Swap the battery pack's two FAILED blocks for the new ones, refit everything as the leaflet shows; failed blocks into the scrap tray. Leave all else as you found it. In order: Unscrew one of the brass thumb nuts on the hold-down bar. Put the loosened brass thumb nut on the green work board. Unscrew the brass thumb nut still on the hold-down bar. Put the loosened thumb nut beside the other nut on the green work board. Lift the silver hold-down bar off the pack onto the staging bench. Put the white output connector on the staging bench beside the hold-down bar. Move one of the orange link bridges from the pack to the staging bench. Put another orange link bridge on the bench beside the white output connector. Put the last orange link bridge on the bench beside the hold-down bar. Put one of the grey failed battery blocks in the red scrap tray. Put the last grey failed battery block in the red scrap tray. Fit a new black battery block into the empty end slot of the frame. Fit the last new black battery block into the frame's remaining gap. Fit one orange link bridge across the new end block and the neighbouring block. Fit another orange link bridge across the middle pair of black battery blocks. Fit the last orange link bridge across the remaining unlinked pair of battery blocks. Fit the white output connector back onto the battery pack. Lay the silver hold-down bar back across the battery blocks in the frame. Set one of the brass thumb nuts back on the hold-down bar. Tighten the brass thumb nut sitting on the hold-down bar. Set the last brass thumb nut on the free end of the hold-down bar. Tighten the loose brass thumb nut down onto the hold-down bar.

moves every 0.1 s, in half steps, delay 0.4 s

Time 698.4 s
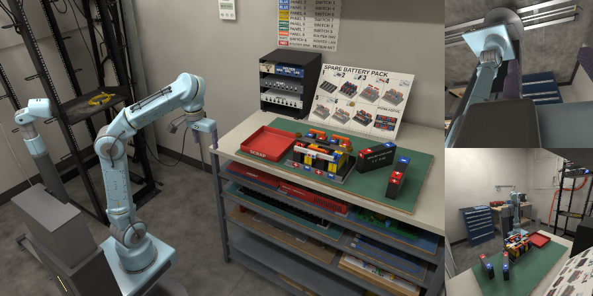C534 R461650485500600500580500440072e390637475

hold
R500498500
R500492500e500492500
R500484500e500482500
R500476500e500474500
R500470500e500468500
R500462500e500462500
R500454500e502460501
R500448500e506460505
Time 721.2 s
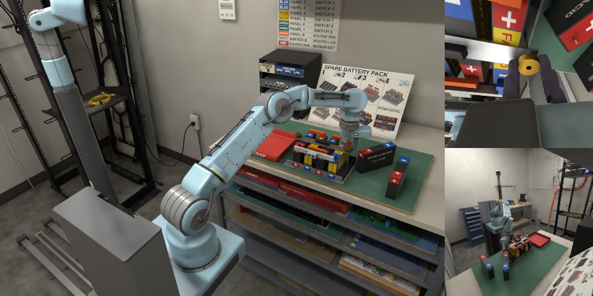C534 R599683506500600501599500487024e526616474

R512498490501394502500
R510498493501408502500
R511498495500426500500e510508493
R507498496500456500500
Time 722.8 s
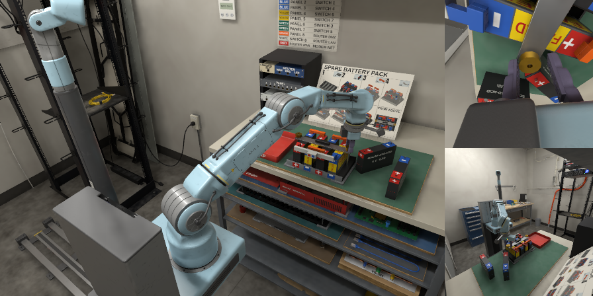C534 R602682502500600500514500599036e533614464

R490502514500608500500
R490502516500608500500
R494500514500606500500
R498500515500608500500
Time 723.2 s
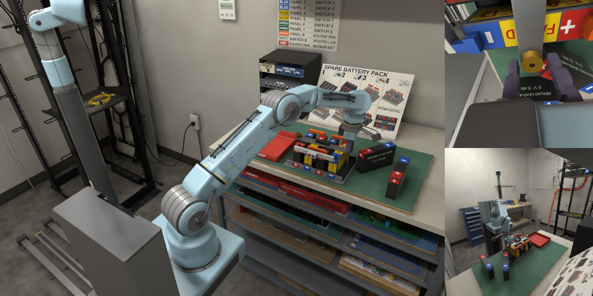C534 R600682502500600500562500579036e530612465

R500500515500606500500e489522533
R502500514498606501500
R507500515498608501500
R510500512500606500500
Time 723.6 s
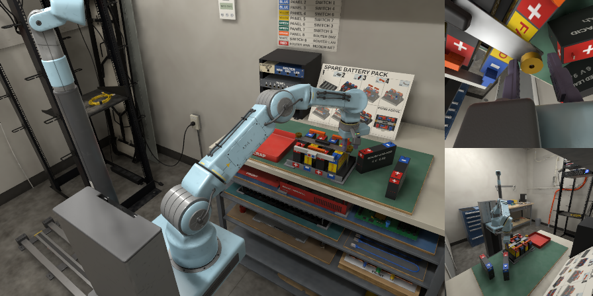C534 R598682505500600501600500509036e527613471

R511502509499606498500
R513502509499608498500
R514500506500608500500
R515500500500606500500
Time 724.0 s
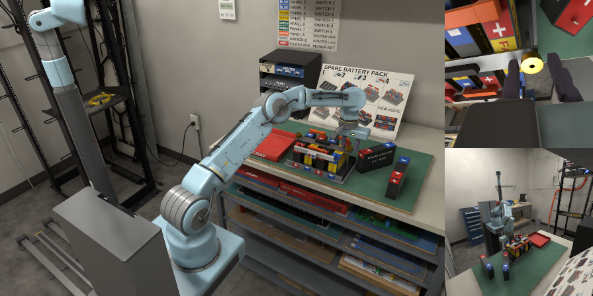C534 R599682508500600500581500442036e525619477

R516500497500608500500
R513502496502606499500
R514502491500606500500
R512500490500608500500e507524502
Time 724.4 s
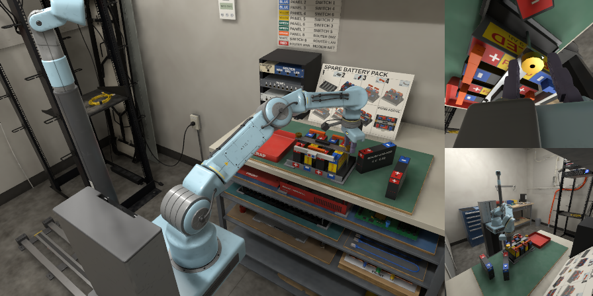C534 R602682510500600500504500400036e526625479

R509502489500606500500e504520505
R505500488500608500500e501512504
R504500484500610500500e497510505
R501500483499612498500e491506511
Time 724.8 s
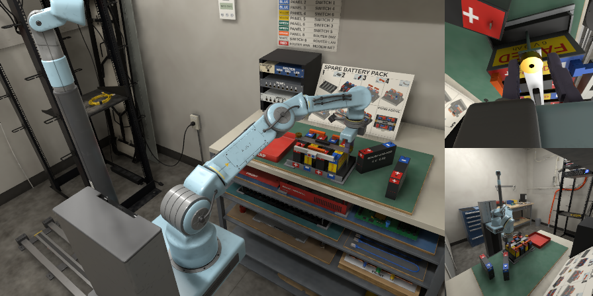C534 R605682509500600500431500428036e529631479

R497500484499612498500e488506516
R493500485502612499500
R491500486502616499500
R488500489499616498500
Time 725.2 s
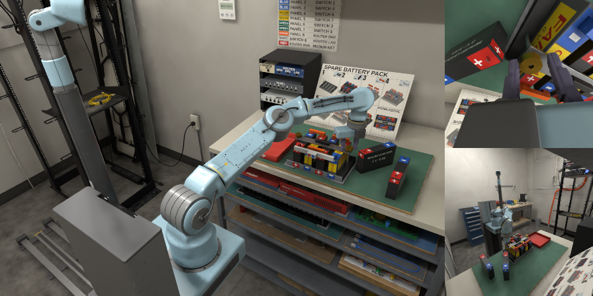C534 R607682506500600499400500502036e529634480

R486500494498616499500
R484500496500608500500e482520524
R487500498500590500500e486524521
R492500500500562500500e489514512
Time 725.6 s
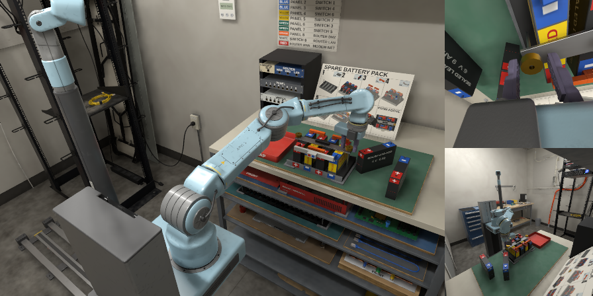C534 R606682503500600500429500570036e526635484

R497502505500530500500
R499500504500508500464
hold
hold
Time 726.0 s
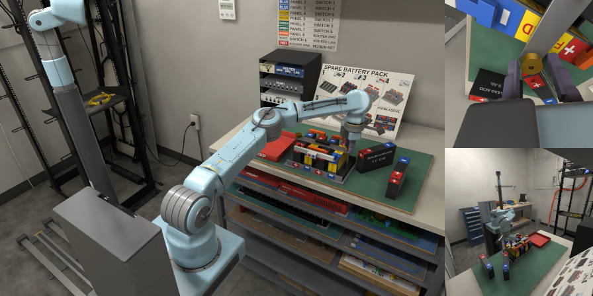C534 R602682502499600500506500600036e522639489

hold
hold
hold
R502500499500490500500
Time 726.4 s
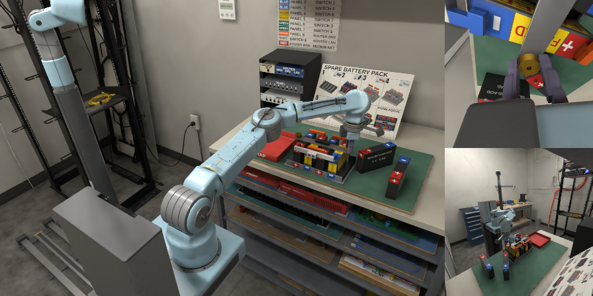C534 R602682502499600500514500599025e522640489

R504500501500464500500
R509500501500436500500
R511500503500410500500
R512500505500394500500
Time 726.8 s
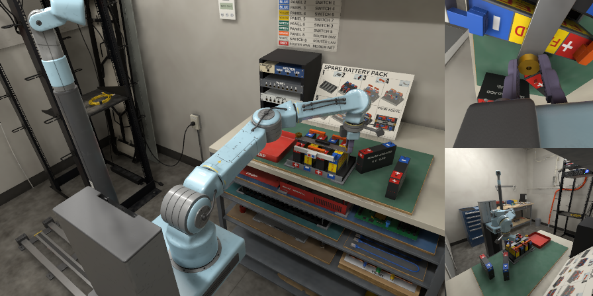C534 R602682502499600500513500599025e522640489

R511500509500388500500
R510500512501386502500e517494480
R508500512501386502500
R507500515501386502500
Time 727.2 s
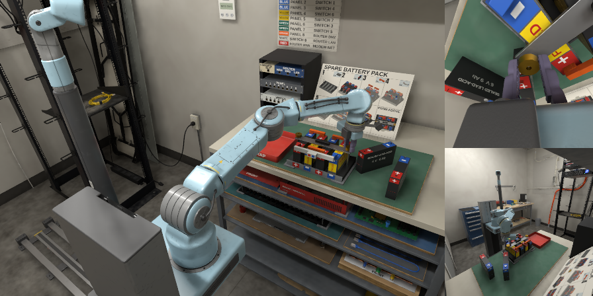C534 R604682503500600500460500592025e524637487

R503500516501386502500
R498500515501386502500
R496500516501390502500
R494500514501392502500
